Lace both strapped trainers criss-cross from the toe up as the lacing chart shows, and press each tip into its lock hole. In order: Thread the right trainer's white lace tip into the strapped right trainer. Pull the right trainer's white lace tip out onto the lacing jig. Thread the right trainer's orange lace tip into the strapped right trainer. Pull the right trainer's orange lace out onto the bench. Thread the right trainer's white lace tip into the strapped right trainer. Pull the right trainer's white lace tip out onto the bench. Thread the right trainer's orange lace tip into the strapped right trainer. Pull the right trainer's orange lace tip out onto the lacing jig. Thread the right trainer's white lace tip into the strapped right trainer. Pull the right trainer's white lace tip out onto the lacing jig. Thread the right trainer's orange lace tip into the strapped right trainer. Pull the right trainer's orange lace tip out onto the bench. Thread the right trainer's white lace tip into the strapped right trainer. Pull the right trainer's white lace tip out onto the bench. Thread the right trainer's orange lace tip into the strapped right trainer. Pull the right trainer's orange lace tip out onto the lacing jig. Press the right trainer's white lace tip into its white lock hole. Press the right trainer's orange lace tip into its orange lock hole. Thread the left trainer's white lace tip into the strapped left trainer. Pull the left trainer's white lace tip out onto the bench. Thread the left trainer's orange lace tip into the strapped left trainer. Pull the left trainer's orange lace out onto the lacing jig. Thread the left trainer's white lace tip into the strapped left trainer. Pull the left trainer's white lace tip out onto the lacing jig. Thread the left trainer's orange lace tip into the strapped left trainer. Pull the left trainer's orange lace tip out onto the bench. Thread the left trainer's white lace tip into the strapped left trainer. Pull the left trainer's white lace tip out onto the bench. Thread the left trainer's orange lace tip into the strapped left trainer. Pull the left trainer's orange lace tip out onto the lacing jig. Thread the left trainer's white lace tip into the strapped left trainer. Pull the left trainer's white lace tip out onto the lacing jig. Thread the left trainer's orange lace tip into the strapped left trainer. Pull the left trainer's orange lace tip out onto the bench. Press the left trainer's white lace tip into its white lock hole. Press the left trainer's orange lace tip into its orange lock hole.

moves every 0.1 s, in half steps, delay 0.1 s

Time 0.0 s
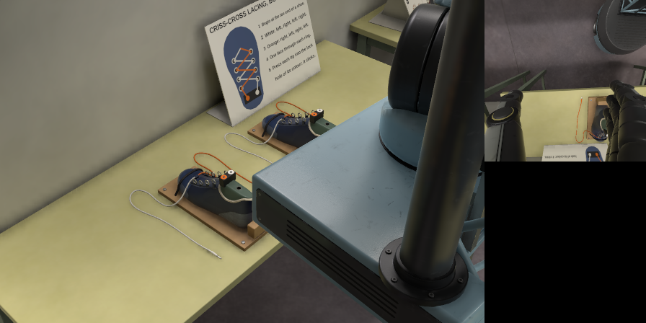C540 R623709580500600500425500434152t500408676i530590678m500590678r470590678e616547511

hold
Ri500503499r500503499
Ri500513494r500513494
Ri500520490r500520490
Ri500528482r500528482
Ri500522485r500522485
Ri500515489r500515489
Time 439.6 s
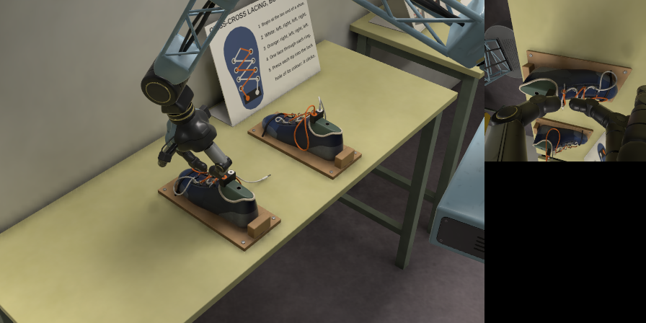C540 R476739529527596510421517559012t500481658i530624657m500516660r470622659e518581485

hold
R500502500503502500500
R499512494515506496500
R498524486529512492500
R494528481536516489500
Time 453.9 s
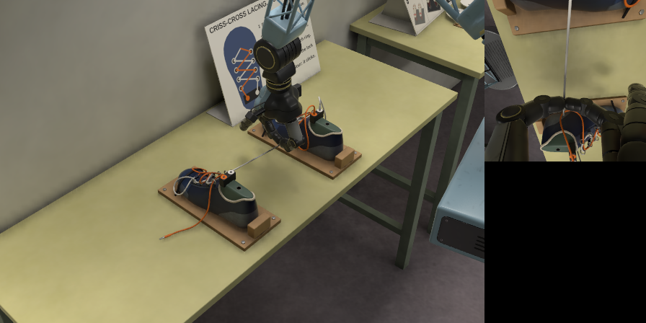C540 R521744563507600506439500579000t500487657i530615665m500507660r470612667e544569520

R538444506518510473500i500499501m500483489r500495503
R543446510516510475500t500511494i500498501
R545450514513508480500t500512493i500497502m500482488r500497502
R545458516509506484500i500498501m500481487r500497502
R546468519507504488500t500512492i500497502m500480486
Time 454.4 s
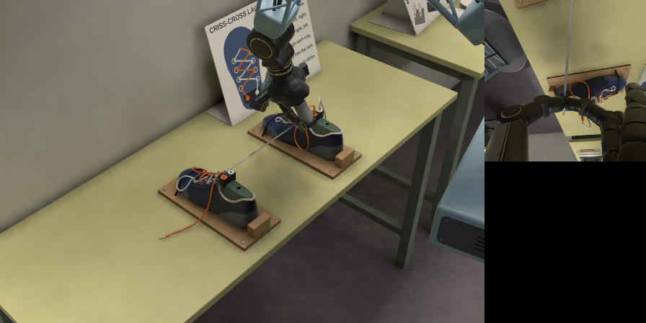C540 R531729565527595518446500584000t500488658i530611668m500507660r470606671e537563500

R544474521t500513492i500496502m500479486r500497501
R542478521502502494500
R538482523i500496502m500478485r500498501
R538486523501500498500t500514491i500495503m500477484r500498501
R536486522t500515490i500494503m500476483
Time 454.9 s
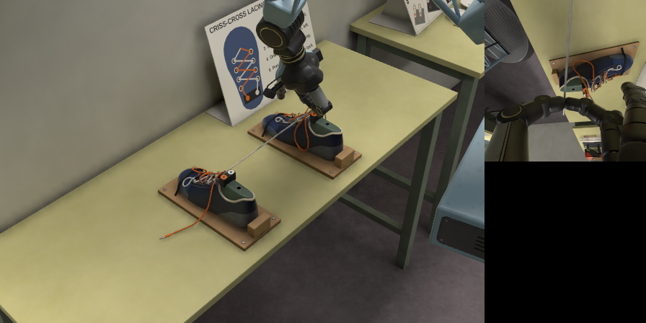C540 R541722570533592520448500585000t500488658i530606671m500507660r470602672e538560498

R530490517i500494503r500497502
R517494510
Rt500516489i500497502m500475481r500497502
R502500501
Rt500517489i500497501m500473480r500497501
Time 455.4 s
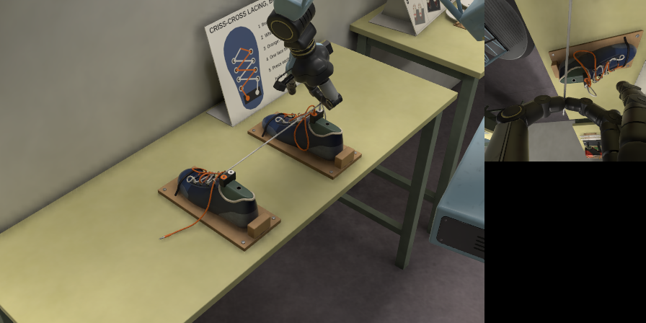C540 R547720573533592521448500585000t500488658i530599674m500507660r470599674e541558500

hold
R497502498496500505500i500497501r500498501
R488500489490502517500r500499501e538478529
R479500482483506530500i500498501m500474481r500498501e565466546
R472500477480506537500t500518488m500472479e581464558
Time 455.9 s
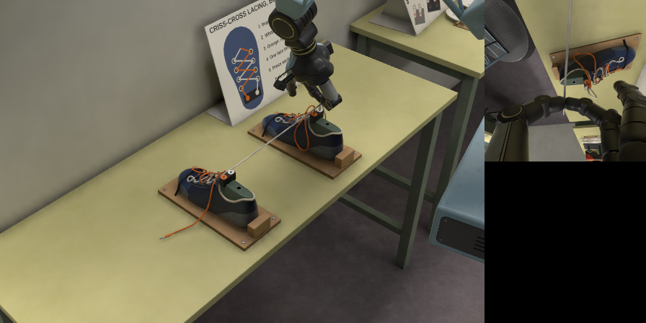C540 R546720572529594518448500586000t500488658i530595676m500507661r470596676e544557502

R472500477480506537500r500499500e586468562
R474498478482506534500e583474562
R476498479482506531500e582482564
R476500479482504531500e584488565
R477502480483504532500e585494566
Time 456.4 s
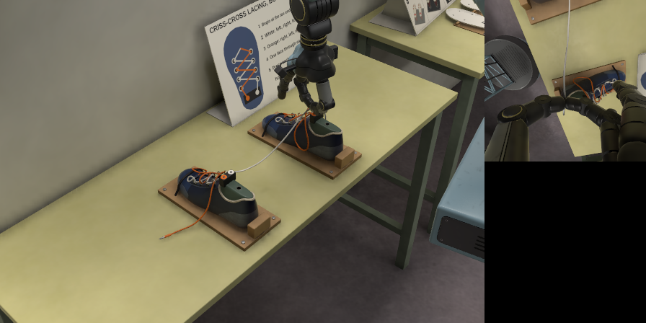C540 R538720566502600501453500588000t500488658i530594676m500508661r470594676e562550516

R478502479483506532500e586500565
R477500480483506532500e588506566
R477500480483504532500e588512569
R479502482485504534500e588516569
R478504479485506534500e590524570
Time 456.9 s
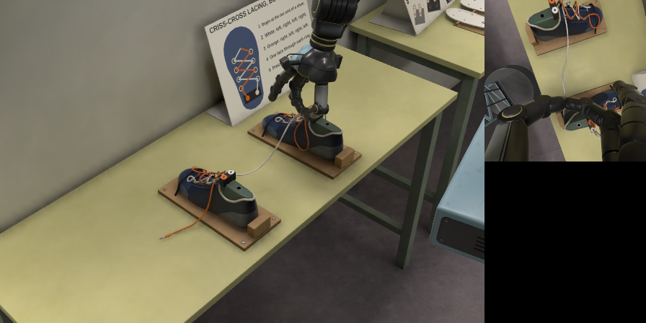C540 R532721561476596488456500590000t500488658i530594676m500508661r470594676e582550531

R478502479485506534500e592532571
R477502478485506534500e592540571
R476502479485506534500e590548570
R474504475484506538500e592562574
R467504470481506546500e593580580
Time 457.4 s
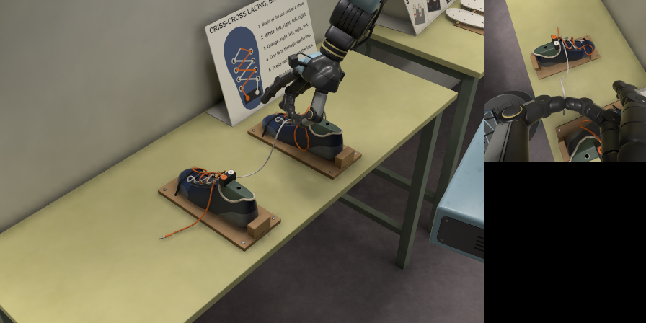C540 R526721555450584478460500592000t500488658i530594676m500508661r470594676e602558547

R462506467479508552500e580596580
R459506464480510557500e555608576
R454508461479510562500e525620574
R454508461479510562500e497630568
R458510463481510558500e478634559
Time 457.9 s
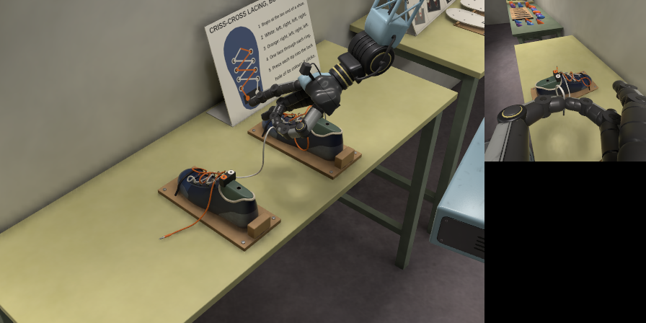C540 R515722546419550471466500594000t500488658i530594676m500507661r470594676e616581565

R458510463484510555500e466636549
R453514462485510554500e446640539
R449518464486510549500e432640527
R448524469490508537500e442626517
R452526474494504525500
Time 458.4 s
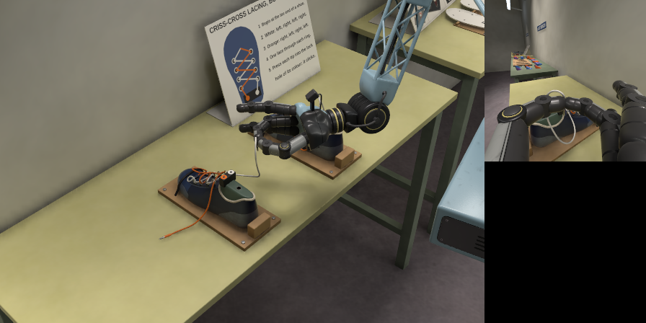C540 R503723537404503473473500596000t500488658i530594676m500507661r470594676e605613576

R454526481495502514500t500516489m500474481
R458528486t500515490m500476483r500499500
R472518491t500512492i500496502m500481487r500496502
Rt500509495i500497501m500485491r500497501
Ri500499501r500499500
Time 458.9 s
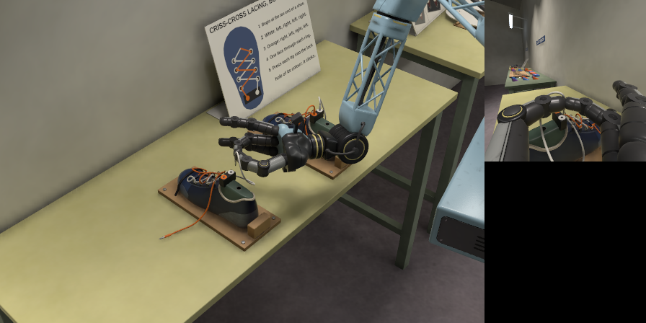C540 R492729532404491475475500597000t500488658i530594677m500507661r470593677e597630577

Ri500501499r500502499
Rt500509494i500502499
hold
hold
hold
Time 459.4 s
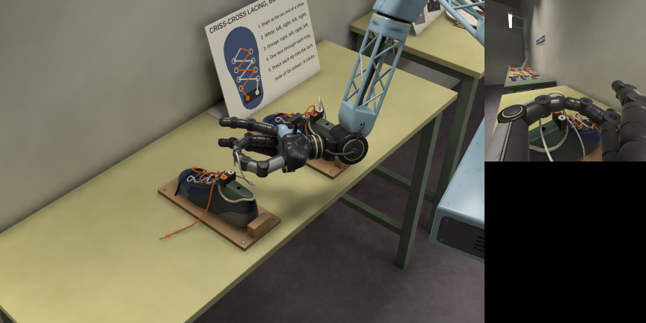C540 R492729532404491475475500597000t500488659i530593677m500507661r470593677e597630577

hold
hold
hold
R496504495501500498500
R492508491501500496500
R490510493
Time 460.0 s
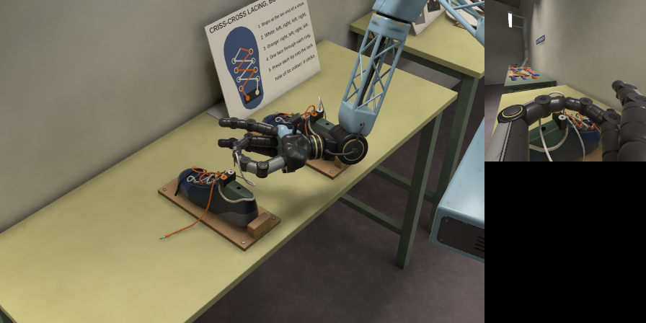C540 R492730532404492475475500597000t500488659i530593677m500507661r470593677e597630577

R495508496
hold
R500502500
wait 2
R498502499
R497504498
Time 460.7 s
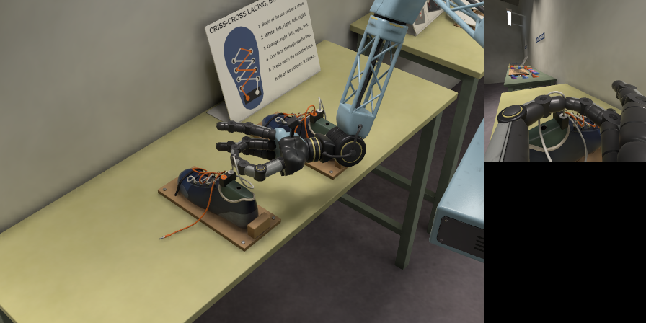C540 R491732531403493475475500597000t500488659i530593677m500507661r470593677e596631577

R495504496
R495504496
R495504496
R496506499
R497506500
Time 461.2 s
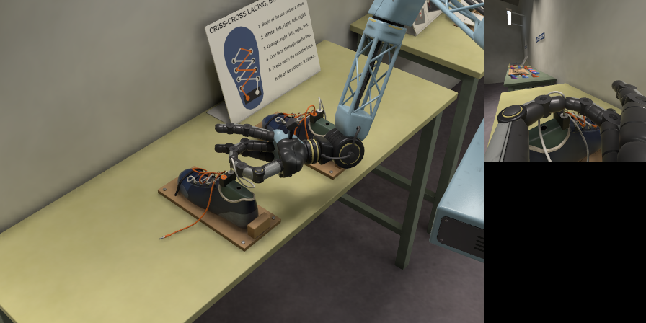C540 R490733530403493475475500597000t500488659i530593677m500507661r470593677e595632577

R502508501
R503510500
R500512500t500510494i500501500m500484490r500501500
R500514500t500512492m500481487
R500514500t500513491m500479485
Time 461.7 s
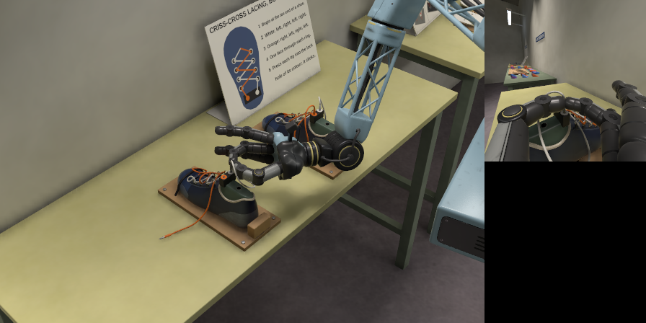C540 R490735530403493475475500597000t500488659i530594677m500507661r470594676e595634577

R502516501t500515490m500476483
R500518500t500516489m500474481
R500514500t500518487m500472478
hold
hold
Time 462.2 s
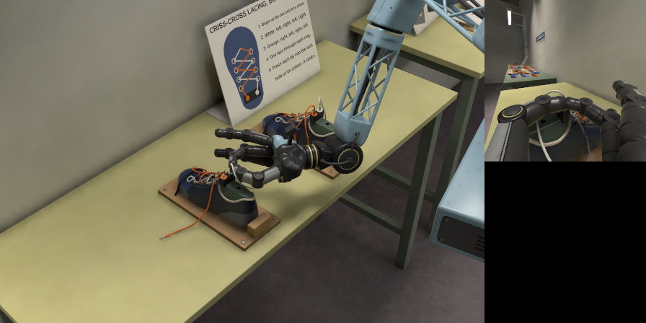C540 R490736531403492475475500597000t500488659i530594677m500507661r470594676e594637577

R500506500
R500504500
R500502500
R500498500
hold
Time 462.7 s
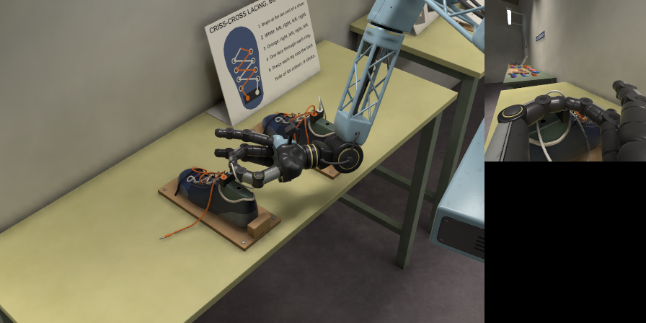C540 R490736531403493475475500597000t500488659i530594677m500507661r470594676e594636577

hold
Rt500516489i500503498m500474481r500503499
Rt500507494i500515492m500487490r500515492
Rt500497498i500522487m500503497r500521488
Rt500493500i500525483m500509499r500520488
Rt500492500i500518487m500511499r500516489
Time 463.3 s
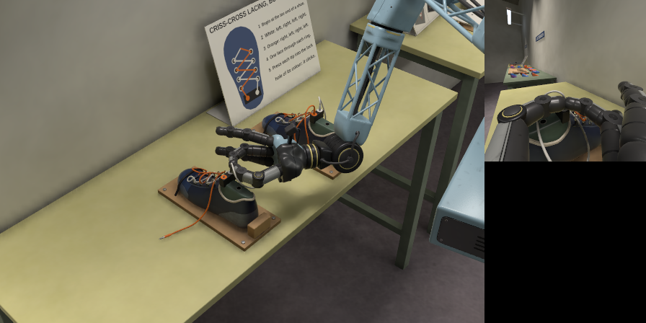C540 R490736531403493475475500597000t500488658i530606670m500508661r470606670e594636577

Rr500511491
Rt500497500m500503500
Ri500501499r500504496
Rr500504496
hold
R503500500r500503497
R507500500t500501500
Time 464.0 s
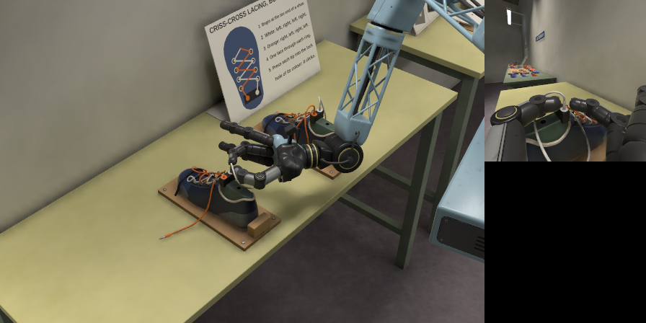C540 R490736531403493475475500597013t500481658i530625657m500517660r470621660e594636577

R509500502
hold
Rr500503497
hold
hold
R516492505r500503497
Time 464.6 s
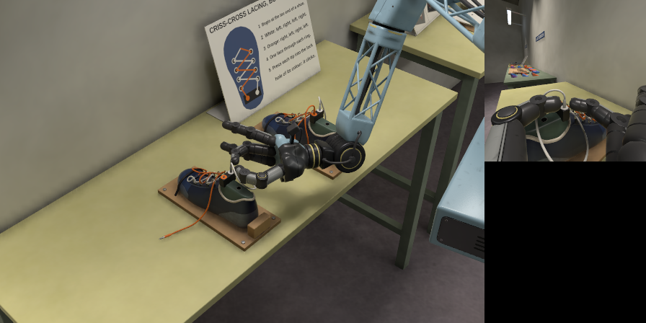C540 R491736531403493475475500597012t500481658i530625657m500517660r470620661e595636577

R530482507
R528464506500498497500r500503497
R511450498502496494500r500506494
R486438489504490491500e484408485
R468432483504482488500e466394475
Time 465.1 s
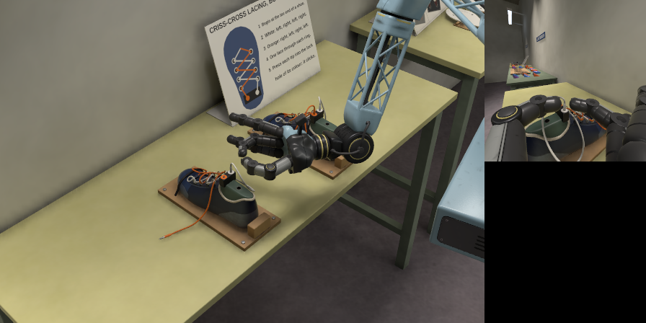C540 R496730532404495474474501597012t500481658i530625657m500517660r470618663e599627577

R456438482506466482500e456384465
R455452484511452476500
R460470490516442475500
R465482494519434474500
R468492496524430475500
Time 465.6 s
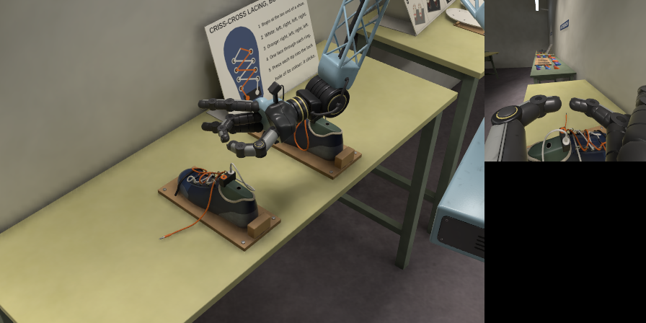C540 R486717527418514445445500583012t500481658i530625657m500517660r470619662e585599567

R471494496528428479500e379462422
R470496493532426481500e377480418
R470496490534422485500e381492416
R470498487537420488500
R468498486539416494500
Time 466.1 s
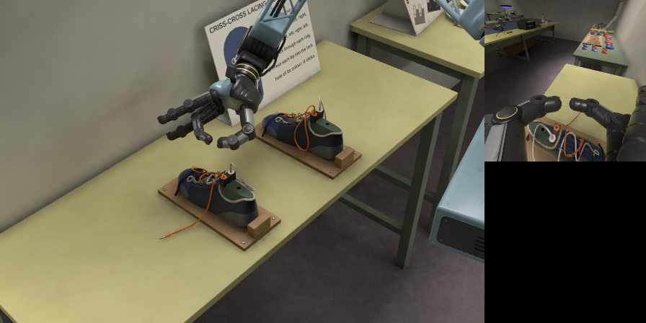C540 R480716525469543415406499533012t500482658i530625657m500517660r470619662e556590548

R468498483543412500500
R469498482544408505500
R470498480543408512500
R471498478540408520500e436474389
R473498480536408525500
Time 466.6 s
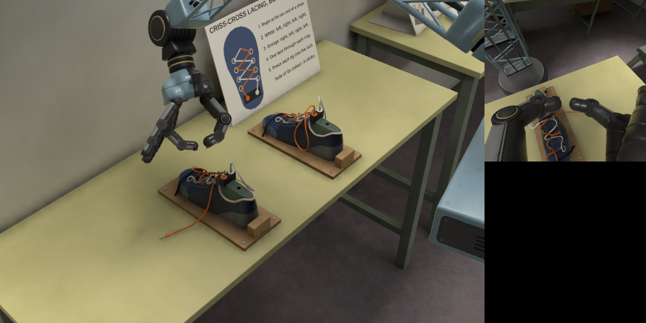C540 R474715522528573437409498458012t500482658i530625657m500517660r470619662e532590524

R477498480532406531500
R479498482526406535500
R480498483520408540500
R482498484515408544500
R484502485508412543500
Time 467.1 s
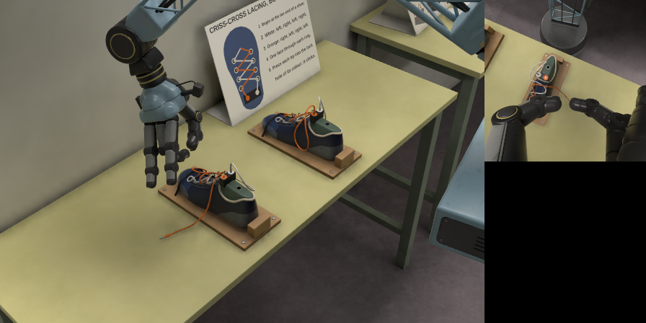C540 R467715518534593486470497405012t500482658i530625657m500517660r470619662e528576502

R482508487500418540500
R481526488495430534500
R480548490494446525500
R478572489495466516500
R475594486496482509500
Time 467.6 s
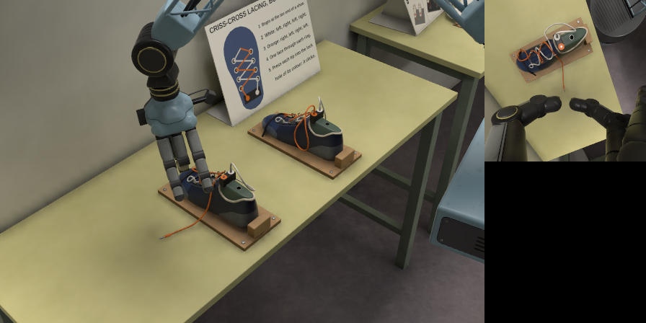C540 R461720515506600500537498407012t500482658i530625657m500517660r470619662e536567504

R474606488498490506500
R474612488e448582503
R477610488500496503500e450582497
R478608489499496502500e454584498
R482598491
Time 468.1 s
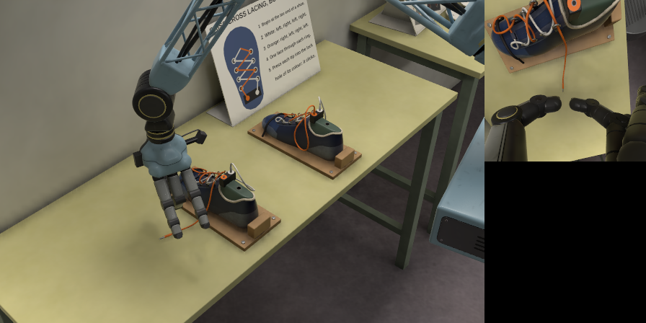C540 R454746511502600499547498412012t500482658i530625657m500517660r470619662e524586507

R485588494
R491560496500500503500
R498528499
hold
hold
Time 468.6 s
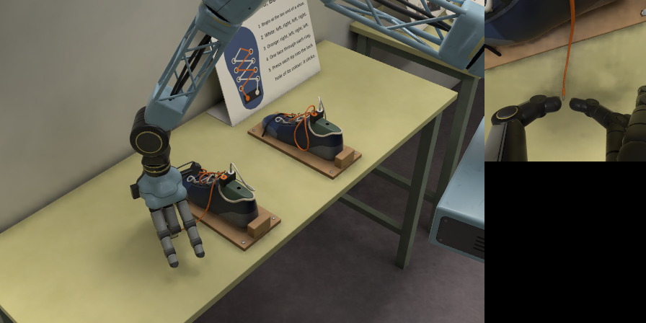C540 R450764510501600498548498412012t500482658i530625657m500517660r470619662e517601507

R505516504500496500500
R511532508500494500500
R511538508
R507530508
R503522502502498501500
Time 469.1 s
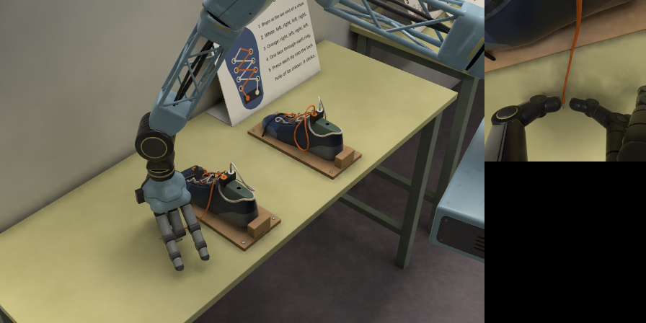C540 R452770511501600498550498413012t500482658i530625657m500517660r470619662e517605508

R502518501
hold
R500506497t500499501r500506495
Rm500500501r500506494
Rr500506494
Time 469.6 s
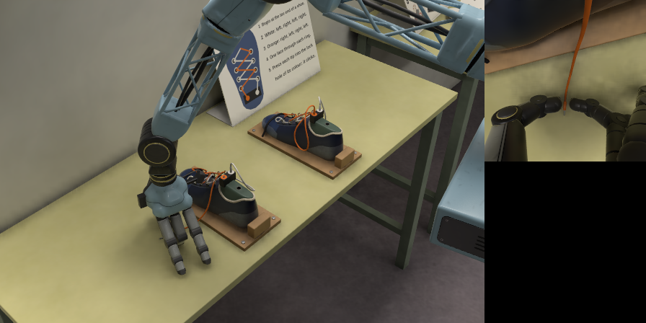C540 R452773511500600499551499414011t500482657i530625657m500517659r470620661e516607508

Rt500500502m500499501r500503497
Rt500503501m500496501
hold
R501506498498500499500t500504501m500496501
Rt500503501m500496501
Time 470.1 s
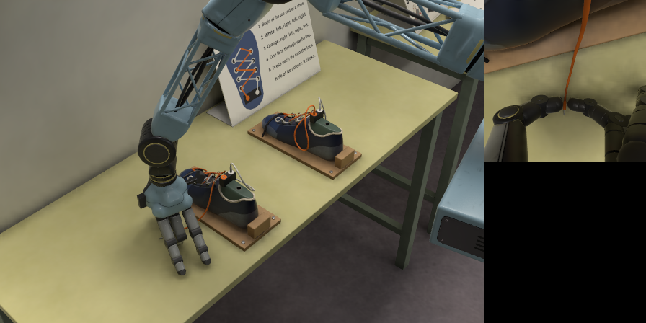C540 R452773511500600499551499414006t500484657i530625657m500513659r470621660e516607508

Rt500503501m500496501
Rt500503501m500496501
Rt500503501m500496501
Rt500499501m500499500
Rt500501499i500497503m500496497r500502498
Rt500502499i500495504m500495497r500501499
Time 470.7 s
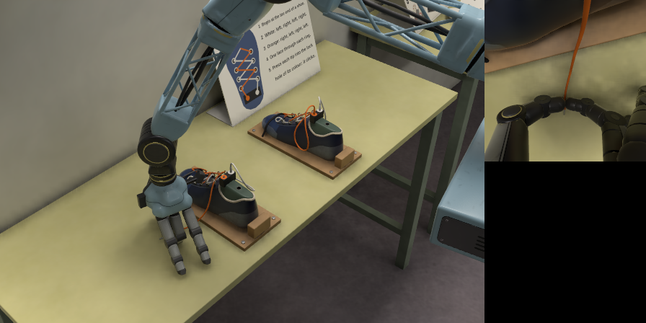C540 R452772511500600499551499414000t500488658i530625657m500509660r470621660e516607509

Ri500495504r500500499
Rm500495498r500500499
Rt500503499i500496503m500494498r500501499
R501502498
R502488494500496500500t500504499i500495504m500493497r500501499
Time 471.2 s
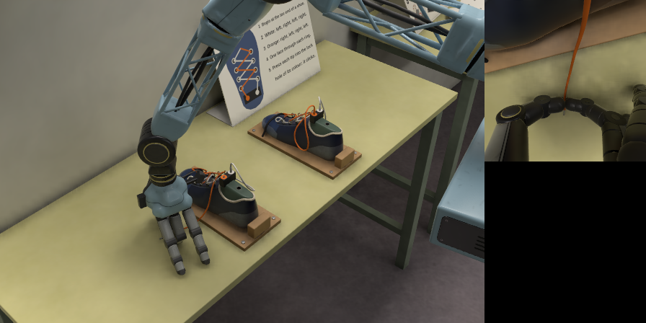C540 R452773511501600498551498414000t500488657i530619661m500509659r470618663e516607509

R505470486500490500500t500505498m500492496r500501499
R506450475502482501500i500496503m500491495r500501499
R510440467502474501500t500506497i500497502
R510436460500468503500t500506496i500497502m500490494r500502498
R512434457499466502500
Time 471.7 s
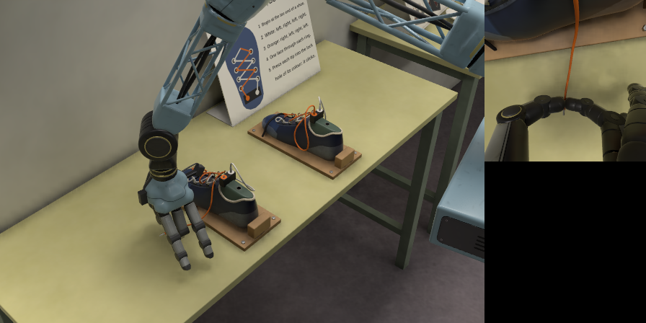C540 R454764507500600499561499421000t500488658i530614666m500508660r470615665e518599507

R512432454496466502500t500507496i500498502m500488493r500502498
R509434454494468505500
R507436458488472509500t500508495i500497502m500486492r500504497
R504436461483478512500i500499501r500504497
R502438464476484515500t500509495m500485491
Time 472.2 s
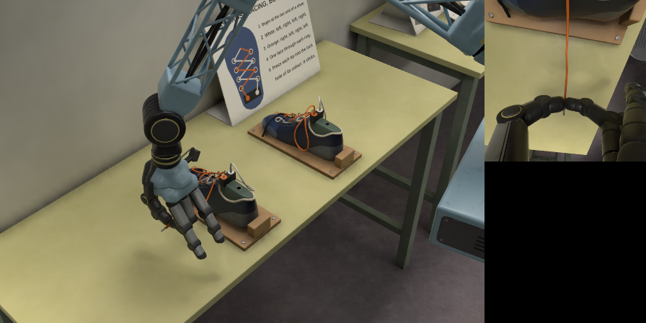C540 R456747495496600495581501442000t500488658i530611668m500508660r470611668e526584508

R500440463471486516500t500510494i500499500m500484490
R496442462472488514500i500501499r500502498e560500583
R493446460475490514500t500511494i500500499m500483489r500502499e550504567
R489452454480494510500t500511493i500497502m500482488
R486460455482494507500
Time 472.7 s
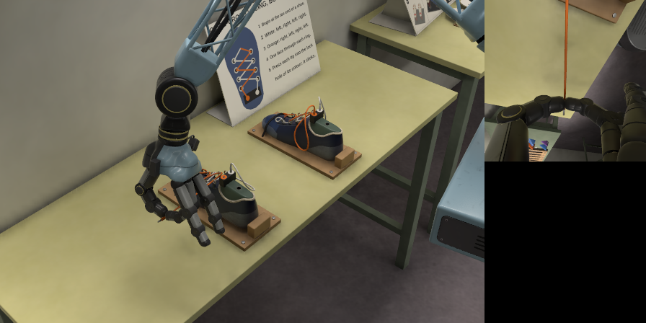C540 R456731484485595474588501453000t500488658i530611668m500508660r470611668e540580525

R485468454t500512492i500494504m500480487r500500499
R484474455493498502500i500496502r500498501
R480478453496498502500t500513492m500479486r500496503
R481482458i500498501m500478485r500493505
R479484462t500514491i500497501r500494504
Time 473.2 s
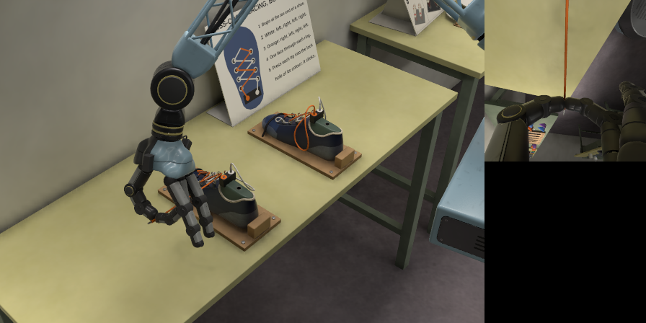C540 R452723474483592466590500455000t500488658i530604672m500508660r470612667e542579528

R480486463i500497502m500477484r500498501
R486490472t500515490i500497502m500476483r500499500
Ri500497501r500498501
Rt500516490i500497501m500475482r500496502
Rt500516489i500497501m500474481r500495503
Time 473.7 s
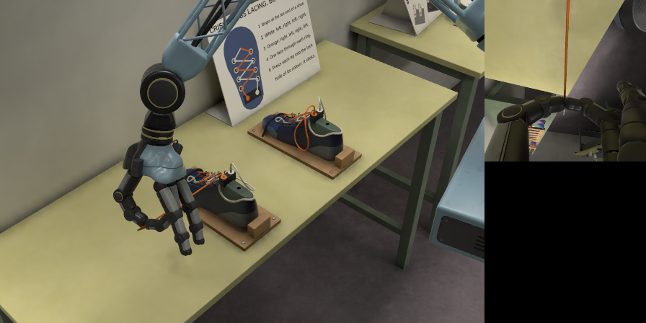C540 R449720467483592465590500456000t500488658i530600674m500508661r470606671e540578524

R502500501504500498500
R517502518525496486500t500517488i500498501m500473480r500496502e484470448
R532500537548492476500e470456410
R536500545560490473500i500497501r500497501e465462404
R537500548560492473500r500497501e461478408
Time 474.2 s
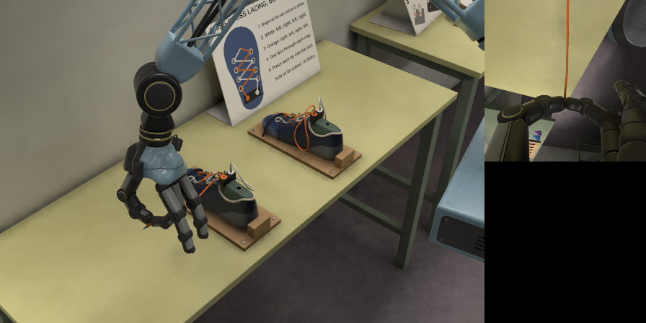C540 R452721471491598480591500459000t500488658i530597675m500508661r470600674e537574515

R536502549559492474500e457486400
R535502546561492476500r500497501e454492388
R535502544562492477500
R535504546565492476500
R539504552567490478500
